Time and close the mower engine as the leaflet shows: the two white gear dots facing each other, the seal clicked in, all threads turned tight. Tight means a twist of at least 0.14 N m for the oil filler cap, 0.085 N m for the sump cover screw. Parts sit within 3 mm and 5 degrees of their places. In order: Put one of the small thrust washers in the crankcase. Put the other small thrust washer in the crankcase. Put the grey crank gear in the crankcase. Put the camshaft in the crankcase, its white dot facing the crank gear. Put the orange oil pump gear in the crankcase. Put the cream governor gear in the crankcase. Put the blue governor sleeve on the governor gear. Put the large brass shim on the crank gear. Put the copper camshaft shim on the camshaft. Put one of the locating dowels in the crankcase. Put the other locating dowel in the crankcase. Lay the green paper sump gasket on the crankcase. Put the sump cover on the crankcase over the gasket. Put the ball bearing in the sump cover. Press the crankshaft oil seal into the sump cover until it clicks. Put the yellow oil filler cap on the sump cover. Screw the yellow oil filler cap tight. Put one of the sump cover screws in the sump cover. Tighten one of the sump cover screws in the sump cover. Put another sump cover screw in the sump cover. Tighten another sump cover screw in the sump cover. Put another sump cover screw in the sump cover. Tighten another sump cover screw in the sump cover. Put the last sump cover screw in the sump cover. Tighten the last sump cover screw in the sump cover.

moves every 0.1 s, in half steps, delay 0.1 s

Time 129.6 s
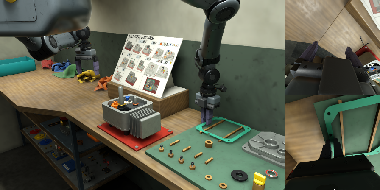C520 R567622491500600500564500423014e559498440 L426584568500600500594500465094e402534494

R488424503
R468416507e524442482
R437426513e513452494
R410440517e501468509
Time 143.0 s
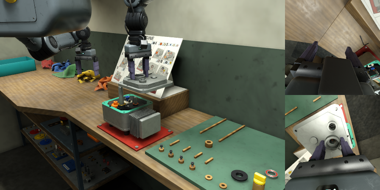C520 R490566488500600499410500456049e547467460 L426584568500600500594500465094e401534494

R424488534e432484553
R451510523e450484536
R477528513e467500522
R495522503e487508509
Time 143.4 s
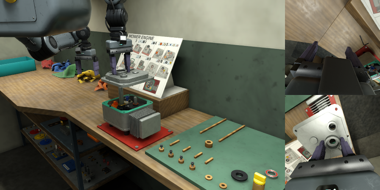C520 R476566495500600499411500455049e536466469 L426584568500600500594500465094e402534494

Re498502501
R503496501
R501496502
hold
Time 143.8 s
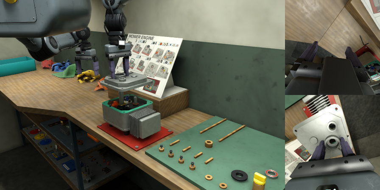C520 R476569495500600499411500455049e536466469 L426584568500600500594500465094e402534494

hold
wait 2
R501506502503498501500
R501518502
R500526500
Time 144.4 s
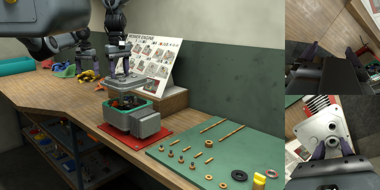C520 R476570495500600500411500454049e536468469 L426584568500600500594500465094e402535494

R498526501
R501520502
R503516501
R500514500
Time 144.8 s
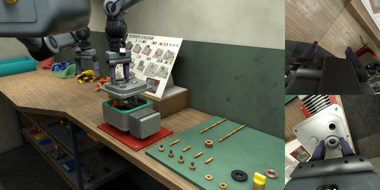C520 R476576495500600500411500454049e535472469 L426584568500600500594500465094e402535494

R500516500
R501524502e493512504
R501532502e492518506
R500534500e492520506
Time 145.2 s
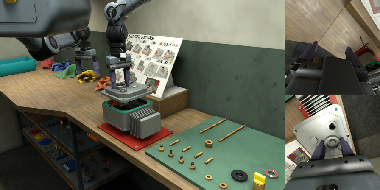C520 R476582495500600500411500454049e534475470 L426584568500600500594500465094e402534494

R500532500e495520503 Le498498501
R501516502e500508500
hold
hold
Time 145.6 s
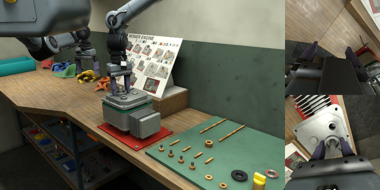C520 R476588495499600500411500454049e533479471 L426584568500600500594500465094e402534494

hold
hold
R500496500
R500500500
R500504500
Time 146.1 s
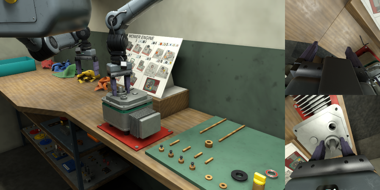C520 R476588495500600500411500454049e533479471 L426584568500600500594500465094e402534494

R500506500
R500506500
R501508502
R501506502500500500500
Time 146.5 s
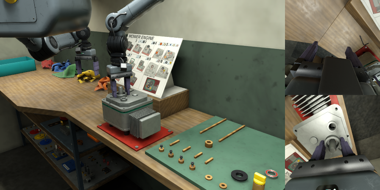C520 R476590495500600501411500454049e533480471 L426584568500600500594500465094e402534494

R500502500
hold
hold
R500496500
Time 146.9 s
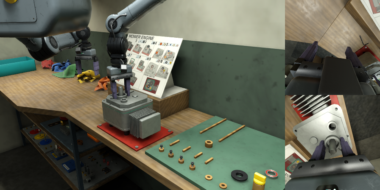C520 R476591495500600500411500454049e533481471 L426584568500600500594500465094e402534494

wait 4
R500500500500500500510
R500500500500500500509
hold
hold
hold
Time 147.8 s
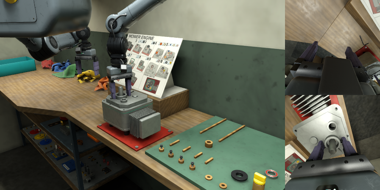C520 R476591495500600500411500454058e533481471 L426584568500600500594500465094e402534494

hold
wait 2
R507474496
R518450488500498500491
R545460467500496500500
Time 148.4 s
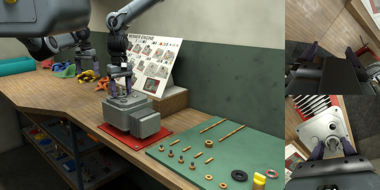C520 R478585494500600501411500454058e536477469 L426584568500600500594500465094e402534494

R570486446497494499500e566480455
R585510433499492498500e572490442
R593526430500490500500e577500429
R595532426500490500500e579516413
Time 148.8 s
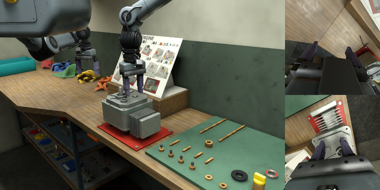C520 R495586480500600500414500449049e551475456 L426584568500600500594500465094e402534494

R595532426500490500500e583532394
R595532427500490500500e578542376
R597532425500492500500e566532369
R597532425500492500500e551524367
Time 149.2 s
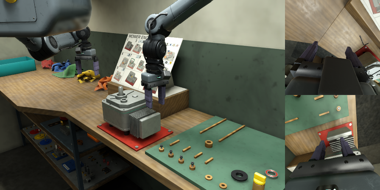C520 R516593464499600500418500443049e568482430 L426584568500600500594500465094e402534494

R596532428500490500500e539516368
R596532428500490500500e526512370
R595532427499490498500
R597532425499490498500
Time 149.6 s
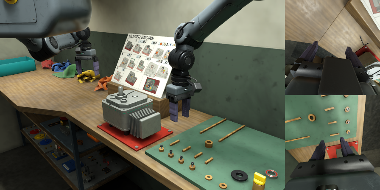C520 R538600448500600500423499437049e574485402 L426584568500600500594500465094e402535494

R596532428500490500500
R595530427500490500500
R595530427502490499500
R596532428502490499500
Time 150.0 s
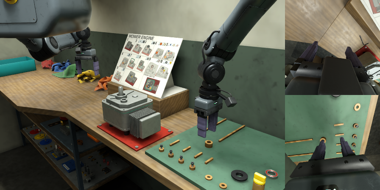C520 R559607432499600500427500431049e573483382 L426584568500600500594500465094e402535494

R597532425500490500500
R596530428500490500500
R595530429500490500500
R592530429500492500500
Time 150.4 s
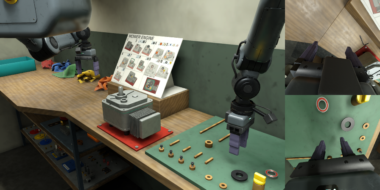C520 R580614415499600500433499426049e572482375 L426584568500600500594500465094e402535494

R586528435502492499500
R568522450501492497500
R546514464
R523508484500498500500
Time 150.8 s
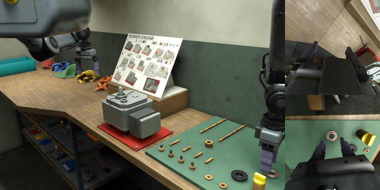C520 R595619404500600500437500423049e572483375 L426584568500600500594500465094e402535494

hold
R500500500
hold
hold
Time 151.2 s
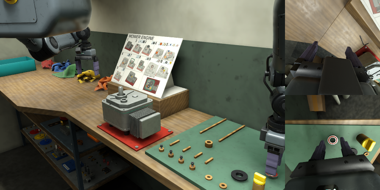C520 R596619403500600500437500422049e572484376 L426584568500600500594500465094e402535494

hold
R498516501
R497530499499500498500
R497528499
R500516500
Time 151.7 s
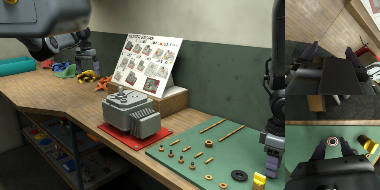C520 R596623403500600500437500422049e572486379 L426584568500600500594500465094e402535494

hold
hold
R498500501500500500460
R498500501500500500460
R500500500500500500460
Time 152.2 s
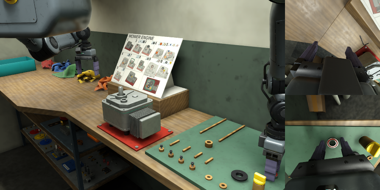C520 R596625403500600499437500422049e572487380 L426584568500600500594500465094e402535494

hold
hold
R500500500500500500464
hold
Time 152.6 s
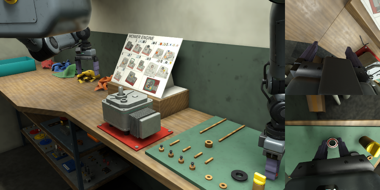C520 R596625403500600499437500422035e572487380 L426584568500600500594500465094e402535494

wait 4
R498478501501500502500
R495454503
R478448517
R452452537500498500500
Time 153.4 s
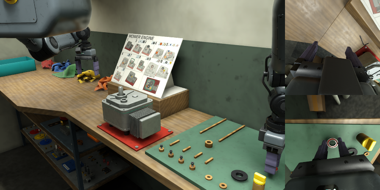C520 R594617405500600500437500422035e571482374 L426584568500600500594500465094e402535494

R427460556500496500500
R415464567500496500500
R408466571500496500500
R406466572501496502500
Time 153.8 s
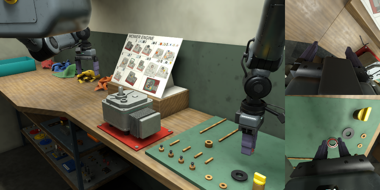C520 R576608419500600500439500421035e571480372 L426584568500600500594500465094e402535494

R405468571501496502500
R406468572498496501500
R406468572498496501500
R406466572500496500500
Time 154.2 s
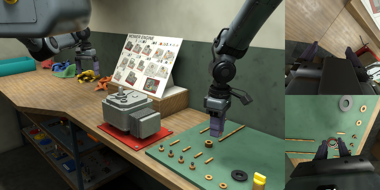C520 R555601435500600500442500419035e573483381 L426584568500600500594500465094e402535494

R405466571500496500500
R405468571500496500500
R408468571501496502500e499514602
R408466571498496501500e495508614
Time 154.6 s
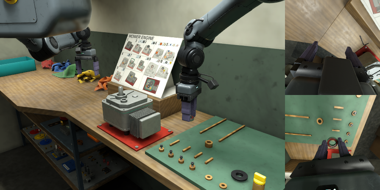C520 R534594450500600501444500417035e574487400 L426584568500600500594500465094e402535494

R408466571498496501500
R406468572500496500500
R405468571500496500500
R405466571e454492625
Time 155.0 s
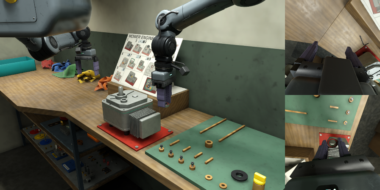C520 R514586466500600500447500415035e569489426 L426584568500600500594500465094e402534494

R406466572500496500500e444464629
R408466571e433456622
R407466570499496503500e425456608
R407468570499496503500e417454599
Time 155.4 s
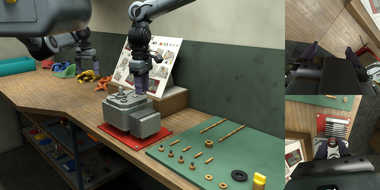C520 R493579482500600500449500414035e554481453 L426584568500600500594500465094e402534494

R415470564500496500500 Le499500498
R425474557
R447496540501498502500
R471516522
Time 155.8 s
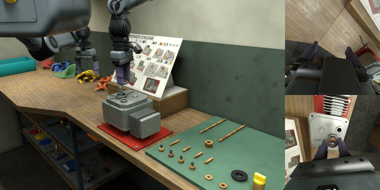C520 R477574494499600500451500413035e539477467 L426584568500600500594500465094e402534494

R489514509
hold
hold
hold
hold
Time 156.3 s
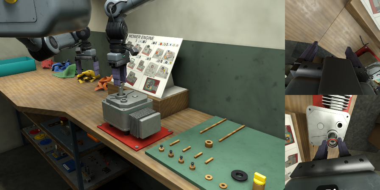C520 R476576495499600500451500413035e538478468 L426584568500600500594500465094e402535494

R500510500499498498500
R502518499
R501520497
R500522500
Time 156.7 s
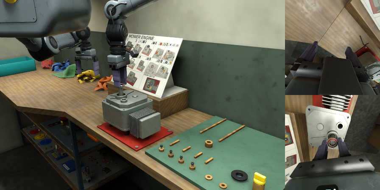C520 R476579495500600500452500412035e537480468 L426584568500600500594500465094e402535494

R500526500
R500530500
R502526499501500497500
R502518499
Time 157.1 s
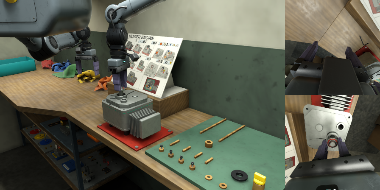C520 R476583495500600500452500412035e536482469 L426584568500600500594500465094e402534494

hold
hold
R502522499501500502500
R502532499501502502500
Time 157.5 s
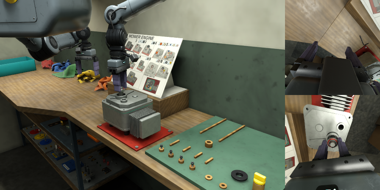C520 R476583495500600500452500412035e536483469 L426584568500600500594500465094e402535494

R502540499
R499540498
R502530499
hold
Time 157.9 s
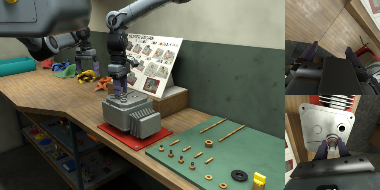C520 R476588495500600500451500413035e536486469 L426584568500600500594500465094e402535494

R502514499
hold
R500500500
hold
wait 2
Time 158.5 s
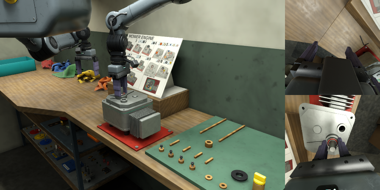C520 R476588495500600500451500413035e536486469 L426584568500600500594500465094e402535494

R500500500500500500510
R500500500500500500507
hold
hold
hold
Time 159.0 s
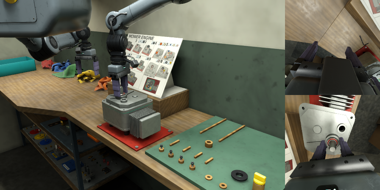C520 R476588495500600500451500413045e536486469 L426584568500600500594500465094e402535494

hold
hold
hold
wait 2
R500480500
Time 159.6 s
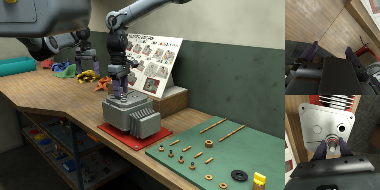C520 R476588495500600500451500413042e535486469 L426584568500600500594500465094e402535494

R502458499
R509444492
R520446479500500500518
R543474457
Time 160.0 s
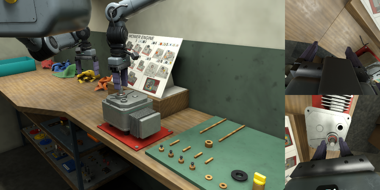C520 R478577493500600500451500413042e540480466 L426584568500600500594500465094e402535494

R564506438e564498448
R577530424e571508433
R580540422e574510424
R581542419
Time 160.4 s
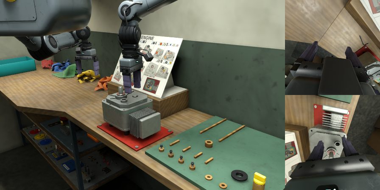C520 R494582478500600500451500413060e555481452 L426584568500600500594500465094e401534494

R582540418
R582540418
R581542419
R582542421
